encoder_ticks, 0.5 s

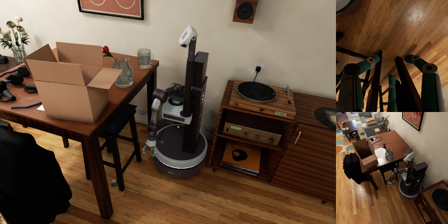R joints -82 64 97 6 -11, 122 428 456, 3 21 -98, -6 98 21, 56, tips 0 -35 123, 30 18 123, -30 17 123. Torso joints 331. Camera -369 1528 1729, 25 -77 -59, -94 -33 3
1119,2777,3154,2121,1919,56,0,-35,123,30,18,123,-30,17,123,331

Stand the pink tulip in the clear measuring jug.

1118,2769,3158,2125,1920,57,0,-35,123,31,17,123,-30,17,123,280
